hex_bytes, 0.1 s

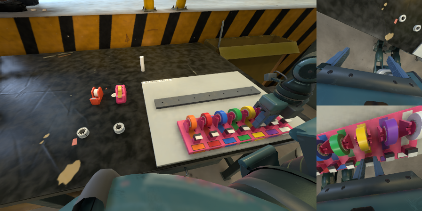R 357 340 257, 0 100 -1, 98 0 20, 24. L -409 106 35, 0 100 0, 93 0 37, 110. Base. Head -22 45. Camera 418, 0 70 71, 100 0 0

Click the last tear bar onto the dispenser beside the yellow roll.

8027FF830800800800FFF800800800800800800000800800800800800
